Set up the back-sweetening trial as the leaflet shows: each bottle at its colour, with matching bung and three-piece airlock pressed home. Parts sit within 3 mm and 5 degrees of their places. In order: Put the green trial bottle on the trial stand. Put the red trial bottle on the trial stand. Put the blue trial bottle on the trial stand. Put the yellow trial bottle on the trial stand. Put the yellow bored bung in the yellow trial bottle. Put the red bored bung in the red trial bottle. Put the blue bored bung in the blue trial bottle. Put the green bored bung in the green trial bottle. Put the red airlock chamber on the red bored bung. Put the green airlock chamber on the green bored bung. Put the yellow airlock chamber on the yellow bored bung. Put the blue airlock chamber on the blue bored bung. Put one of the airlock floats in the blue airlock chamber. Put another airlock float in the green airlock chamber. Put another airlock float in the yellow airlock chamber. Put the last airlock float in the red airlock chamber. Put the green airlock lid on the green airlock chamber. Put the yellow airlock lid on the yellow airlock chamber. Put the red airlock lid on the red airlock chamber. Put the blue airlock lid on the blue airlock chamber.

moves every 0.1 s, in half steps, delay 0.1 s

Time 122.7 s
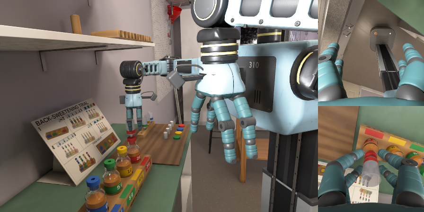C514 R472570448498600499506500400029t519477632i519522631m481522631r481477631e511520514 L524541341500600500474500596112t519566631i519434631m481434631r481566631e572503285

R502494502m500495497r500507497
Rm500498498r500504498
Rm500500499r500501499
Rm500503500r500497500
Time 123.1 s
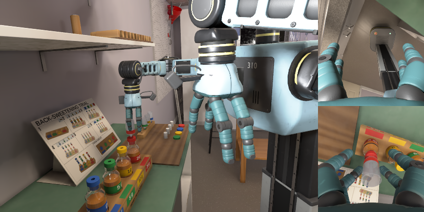C514 R471570448499600500506500400064t519459631i519540631m481524629r481477629e511520514 L523541342500600500474500596112t519566631i519434631m481434631r481566631e572503285

Rm500505501r500494501
Rm500509501r500492501
Rm500512502r500488502
Rm500511501r500488501
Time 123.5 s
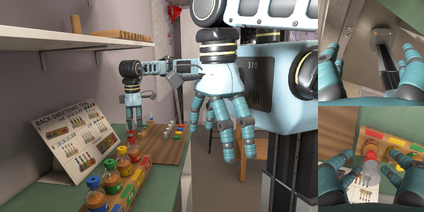C514 R472569448499600499506500400065t519459631i519541631m481529630r481472630e511520514 L524540342500600500474500596112t519566631i519434631m481434631r481566631e572503285

Rm500508501r500491501
R502496500
R502478500r500497500
R502456502
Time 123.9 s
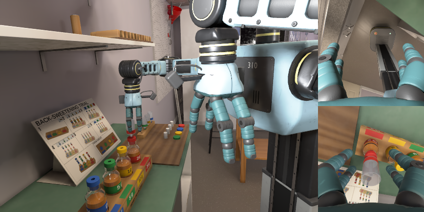C514 R471569448499600500506500400065t519459631i519541631m481540631r481461631e511519514 L524541342500600500474500596112t519566631i519434631m481434631r481566631e572503285

R503440516
R505436536t500504500i500495500m500495500r500505500
R509446569500506500500
R512464602502514500500t500504500i500495500m500495500r500505500
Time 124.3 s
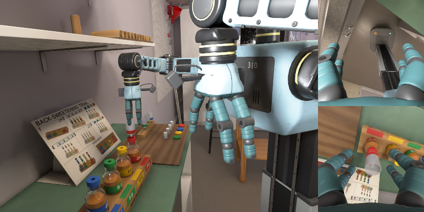C514 R471561450499600499506499400064t519460631i519540631m481540631r481460631e512518515 L523541341500600500474500596112t519566631i519434631m481434631r481566631e572503285

R512488626502522500500t500505500i500495500m500495500r500505500
R510508637502526500500t500505500i500495500m500495500r500505500
R509526641502532500500t500501500i500499500m500499500r500501500
R505538640502536500500t500508498i500487498m500487498r500513498
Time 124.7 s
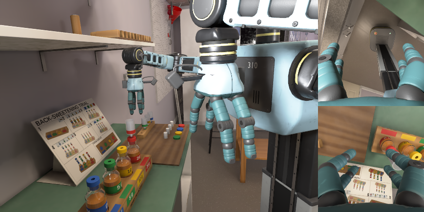C514 R473558468499600499497499400052t519466631i519534631m481534631r481466631e524517524 L524541342500600500474500596112t519566631i519434631m481434631r481566631e572503285

R504546638502540500500t500501500i500499500m500499500r500501500
R503550632502544500500t500509499i500488498m500488498r500512498
R503550622502546500500t500498501i500504501m500504501r500496501
R501546612502548500500e547502513
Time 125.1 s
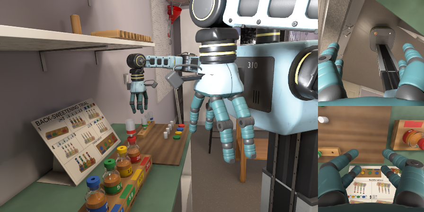C514 R473565491499600500475499403041t519471631i519527630m481527631r481472630e539517530 L524541342500600500474500596112t519566631i519434631m481434631r481566631e572503285

R501540598502548500500e534504510
R500534586500548500500m500503500e525506505
R501530577500548500500
R501530577500548500500
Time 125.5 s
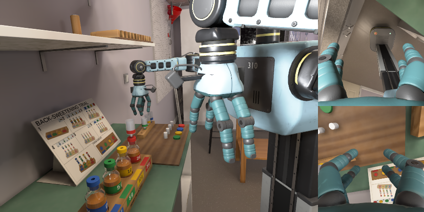C514 R473572508500600500450500413046t519469631i519531631m481531631r481469631e546517532 L524540342500600500474500596112t519566631i519434631m481434631r481566631e572503285

R501534591502546500500
R500540606502542500500
R503546622502534502500
R504550628502524502500
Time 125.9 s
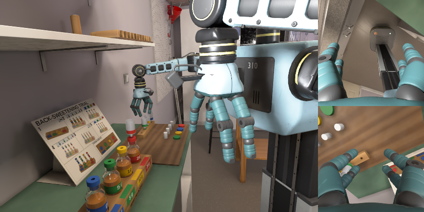C514 R472578522500600499429500429047t519468631i519531631m481531631r481469631e548517532 L524541342500600500474500596112t519566631i519434631m481434631r481566631e572503285

R506548625
R508544615
R506536597502502502500
R506528574
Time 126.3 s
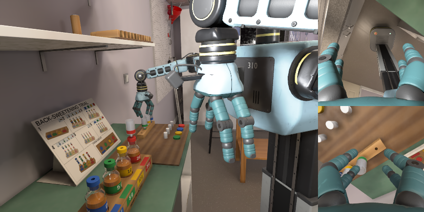C514 R473586542500600499422500437047t519468631i519531631m481531631r481469631e548517532 L524540342500600500474500596112t519566631i519434631m481434631r481566631e572503285

R505516546
hold
hold
hold
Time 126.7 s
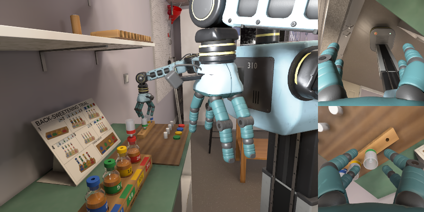C514 R473590552500600499422500438047t519468631i519531631m481531631r481469631e545517532 L523541342500600500474500596112t519566631i519434631m481434631r481566631e572503285

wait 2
R502498500
R502508500
R502528498
R504544497
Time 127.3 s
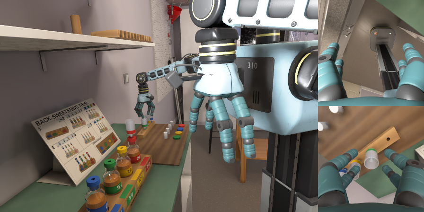C514 R473590553500600500422500437047t519468631i519531631m481531631r481469631e545517532 L523541342500600500474500596112t519566631i519434631m481434631r481566631e572503285

R504554497
R504550499
R502540500
R502526498t500511500i500489500m500489500r500511500
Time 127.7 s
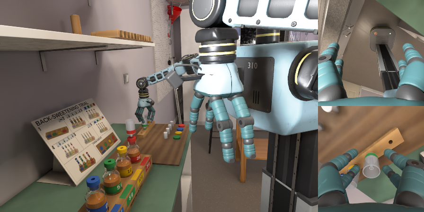C514 R473598552500600500422500437047t519468631i519531631m481531631r481469631e543518531 L523541342500600500474500596112t519566631i519434631m481434631r481566631e572503285

R502514498t500508498i500488498m500488498r500512498
R504506499t500504500i500496500m500496500r500504500
R504502499t500503500i500497500m500498500r500502500
Rt500513497i500482494m500480494r500520494
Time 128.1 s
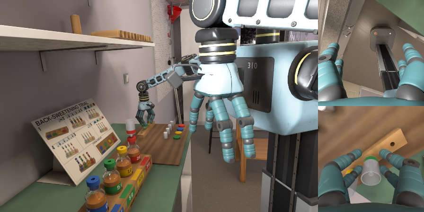C514 R473602552500600500422500437030t519476631i519522631m481524631r481476631e542519531 L523541342500600500474500596112t519566631i519434631m481434631r481566631e572503285

Rt500524490i500465483m500464483r500536483
Rt500526486i500462476m500457475r500543475
Rt500491503i500513505m500497500r500503500
Rt500487506
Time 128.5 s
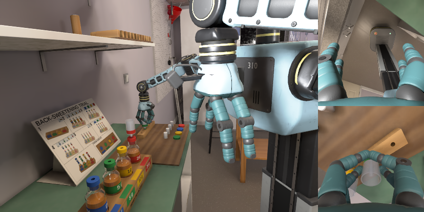C514 R473602552500600500422500437000t519492625i519502623m481522631r481478631e542519531 L523541342500600500474500596112t519566631i519434631m481434631r481566631e572503285

Rm500496500
R502496498i500510503m500494500r500505500
R502480500t499499500i500504501r500506499
R503460495m500493499r500507499
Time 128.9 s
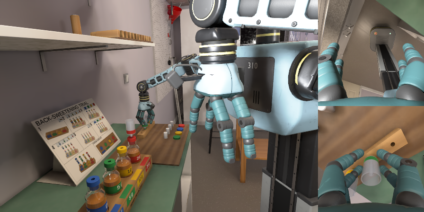C514 R473602552500600500422500437023t519480631i519519631m481524632r481476632e542519531 L524541342500600500474500596112t519566631i519434631m481434631r481566631e572503285

R504442477m500492499e526496507
R507434450m500492498r500508498e534494508
R510434417500496500500m500491497r500509498e536496507
R511436390500494500500m500490497r500510498e534494506
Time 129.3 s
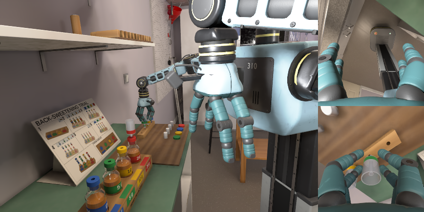C514 R474595550500600500422500437024t518480631i519520631m481523632r481476632e546518532 L523541342500600500474500596112t519566631i519434631m481434631r481566631e572503285

R512442373500490498500e527496503
R513448365498488498500m500490497r500511497
R514454361498484498500m500489497r500512497
R515458359498480498500
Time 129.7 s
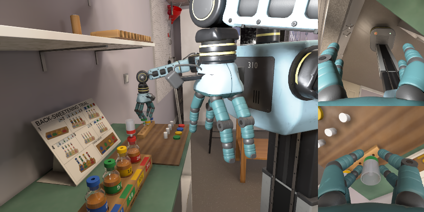C514 R475585531500600501425500434024t518480631i519520631m481523632r481476632e551517533 L524541342500600500474500596112t519566631i519434631m481434631r481566631e572503285

R515460357498472500500m500488496r500513496
R515462357498464500500
R516466360498458498500m500487495r500514495
R517470366498454498500r500514495
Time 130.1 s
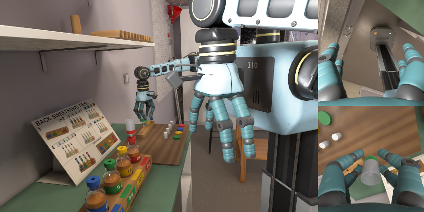C514 R477578508499600501435500424024t518480631i519520631m481523632r481477632e550516532 L524541342500600500474500596112t519566631i519434631m481434631r481566631e572503285

R520474372498452498500m500486495r500515495
R522478373498452498500
R526478369498452498500m500485495r500516495
R527478364498452500500m500484495
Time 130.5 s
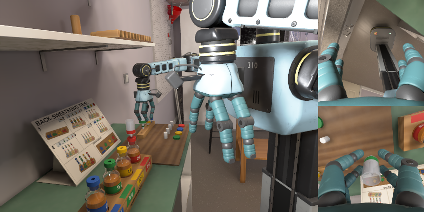C514 R479574487500600500457500410024t518480631i519520631m481523631r481477632e542517531 L523541342500600500474500596112t519566631i519434631m481434631r481566631e572503285

R524478359500454500500r500517495
R521476357498456500500m500483495e395506453
R513474355498460498500m500482495e386500438 Le500496502
R503472357498464498500r500518494
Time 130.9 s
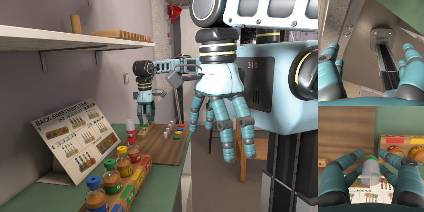C514 R483570465500600501481501402024t518480631i519520631m481523631r481477632e528519526 L524540342500600500474500596112t519566631i519434631m481434631r481566631e572503285

R489470360500470500500m500481495
R473468363500476500500m500481494r500519494
R458470366498480500500m500480494
R446474368498486500500r500520493
